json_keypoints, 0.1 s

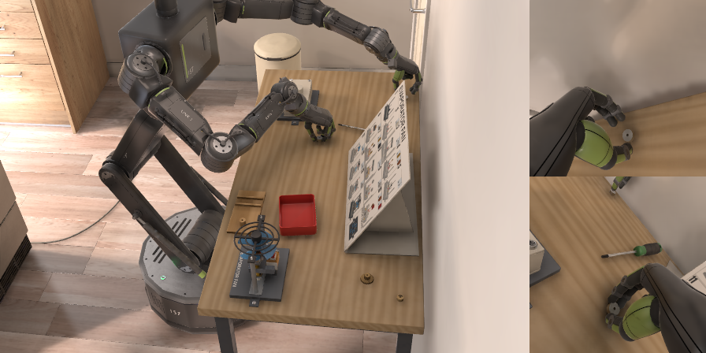R 466 68 875, 1 0 -100, 82 57 1, 13, tips 15 32 124, 24 60 126, 6 61 125, -9 40 61, -21 39 55. L 659 370 897, 0 0 -100, -82 -58 0, 33, tips 15 -23 125, 23 -71 126, 6 -71 125, -10 -40 66, -22 -39 60. Base. Camera 1089 -1518 2193, -35 67 -65, 91 41 -7
{"right": {"points": [465.7, 67.7, 995.3, 452.8, 58.5, 875.2, 479.8, 77.4, 875.4], "thumb": [15.1, 32.3, 124.1], "index": [23.6, 60.0, 125.6], "middle": [6.5, 60.6, 125.3], "ring": [-9.4, 39.9, 61.1], "little": [-20.6, 38.9, 55.1]}, "left": {"points": [658.7, 370.3, 1017.4, 637.2, 354.9, 897.4, 680.4, 385.5, 897.4], "thumb": [15.0, -22.8, 124.5], "index": [23.4, -70.8, 125.5], "middle": [6.0, -70.8, 125.4], "ring": [-9.9, -40.0, 66.0], "little": [-21.6, -38.9, 59.5]}, "base": [0.0, 0.0, 0.000]}

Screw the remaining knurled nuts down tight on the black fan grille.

{"right": {"points": [465.6, 67.8, 995.1, 458.0, 62.3, 875.1, 474.3, 73.8, 875.2], "thumb": [15.9, 39.3, 122.3], "index": [23.0, 56.9, 124.7], "middle": [6.3, 56.9, 123.7], "ring": [-9.4, 39.9, 58.1], "little": [-20.5, 39.9, 53.1]}, "left": {"points": [658.7, 370.4, 1015.6, 637.1, 355.1, 895.6, 680.4, 385.7, 895.6], "thumb": [14.9, -22.4, 124.5], "index": [23.4, -70.7, 125.5], "middle": [6.0, -71.2, 125.5], "ring": [-10.1, -40.0, 65.5], "little": [-21.3, -38.9, 59.5]}}
